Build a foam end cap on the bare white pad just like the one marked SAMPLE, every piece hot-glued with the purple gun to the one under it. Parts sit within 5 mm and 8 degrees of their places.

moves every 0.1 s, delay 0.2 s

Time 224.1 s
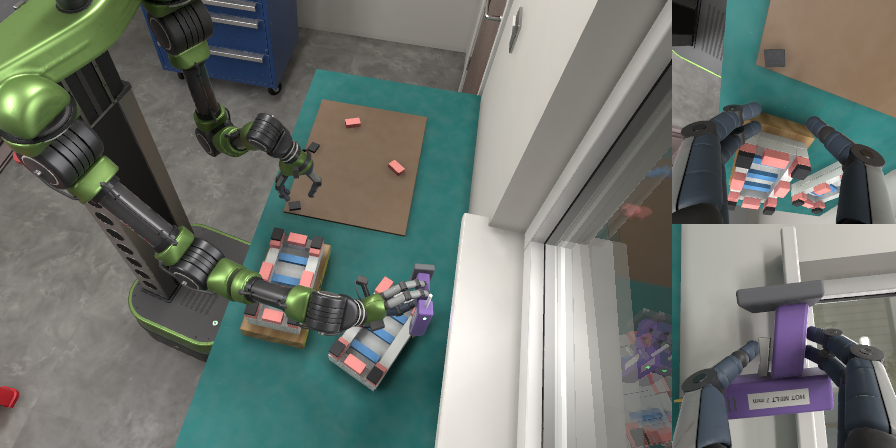C557 R551764376595500531500400500048t500465645i512531647m488527647e421764394 L475791465502599488600499506050t500534646i512467647m488467647e408789519

R516518545500498500500 L495546509500497500500
R509517526 L498531502
R503512510 L499518500
hold
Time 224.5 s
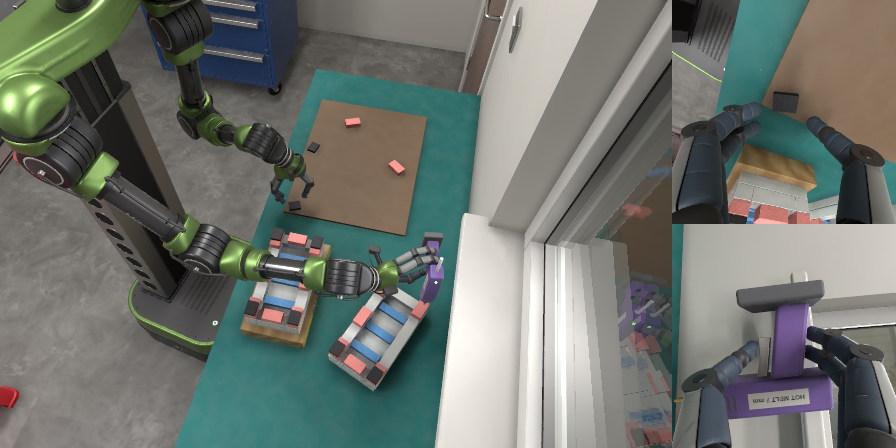C557 R559768397594500534500400500048t500465645i512531647m488527647e424764402 L470810474502599488599500516050t500534646i512467647m488467647e394788533

L499502500
hold
hold
hold
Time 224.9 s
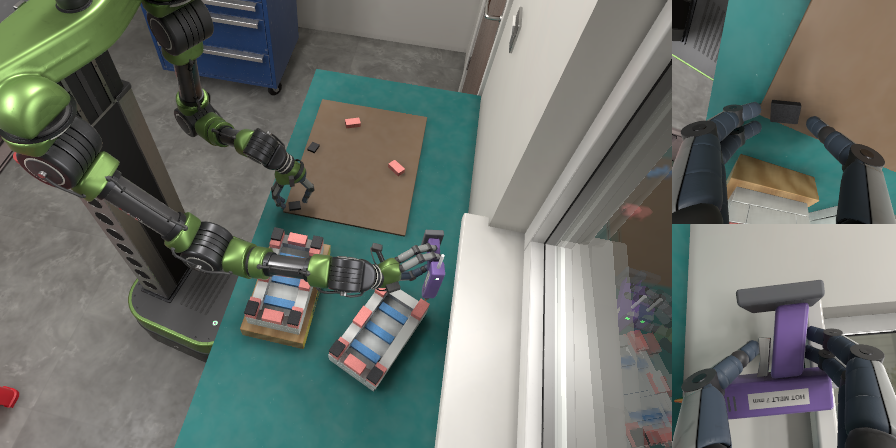C557 R560771400594500534500400500048t500465645i512531647m488527647e424764403 L470814474502599488599500517050t500534646i512467647m488467647e392787535

hold
R498499499 L499500499
R498499498
L499500499
L499499499
hold
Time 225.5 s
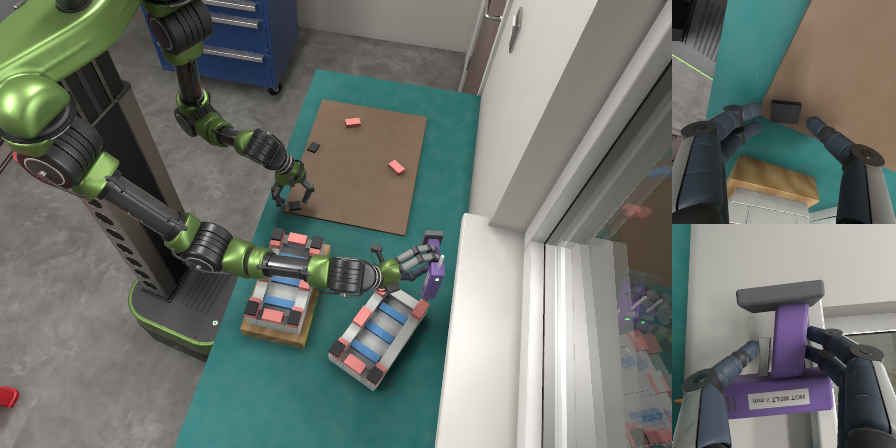C557 R560771399594500534500400500048t500465645i512531647m488527647e424764403 L470815474502599488599500517050t500534646i512467647m488467647e392787535

hold
hold
R498503501t500507499i500497500m500496499 L500504500500501500500t500495500i500505500m500505500
R498508502t500511498i500494499m500493498 L500509500500502500500
R498510502t500513497i500492498m500491497 L500511500t500495500i500505500m500505500
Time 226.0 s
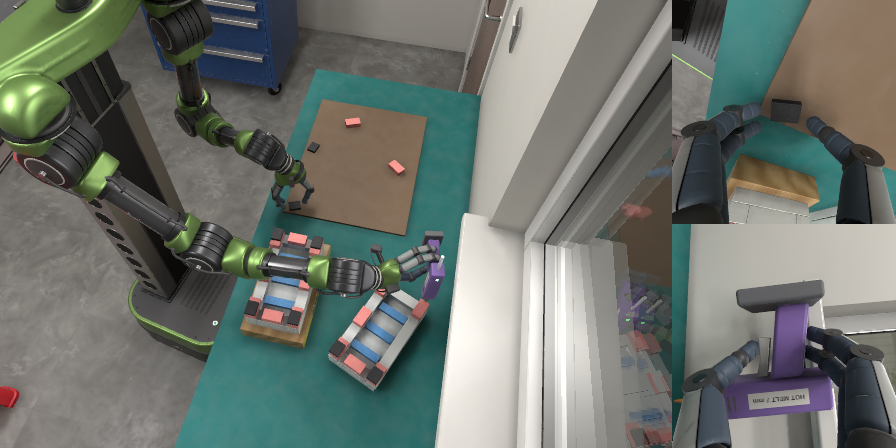C557 R560771399594500534500400500048t500465645i512531647m488527647e424764403 L470815474502599488599500517050t500534646i512467647m488467647e393787535

R498508501 L500508500500502500500t500495500i500505500m500505500
R497504499500501500500i500494499m500492498 L499504500t500499500i500501500m500501500
R496501496 L499502501t500495499i500504499m500504499
R495499495 Lt500492498i500507499m500506499
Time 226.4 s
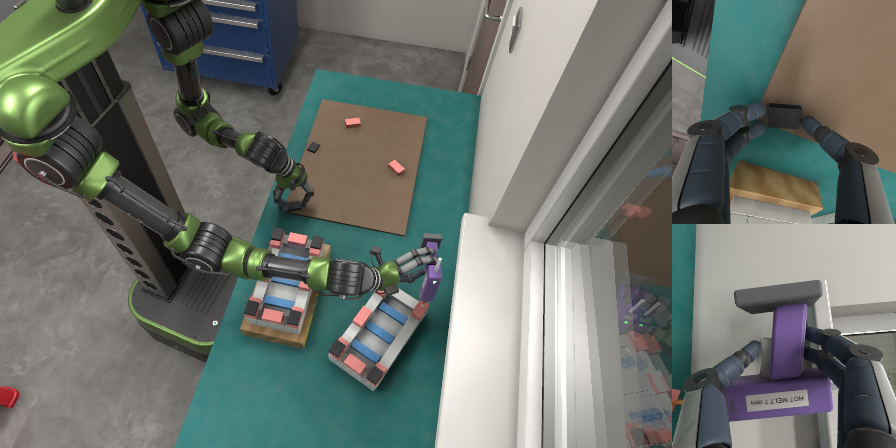C557 R559775400594500534500400500042t500468645i512529646m488525646e424765403 L470818474502599488599500514038t500527646i512473647m488473647e392787535

R495498495 L499501501t500489497i500509498m500508498
R496499497
Lt500493498m500507499
R499499500 Lt500495499i500506499m500506499
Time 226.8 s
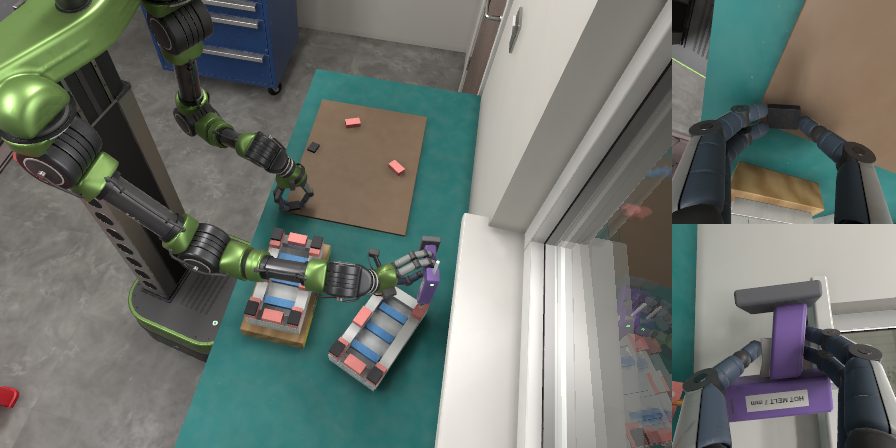C557 R558775398594500534500400500042t500468645i512529646m488525646e423765403 L470818474502599488599500514031t500523645i512475646m488476646e392787535

Lt500496499m500505499
Lt500497500i500504500m500503499
L499499500t500499500i500502500m500502499
Rt500507499i500497499m500495499 L499493500m500501500
Rt500506500i500498500m500496500 L499483500t500499500i500501500m500500501
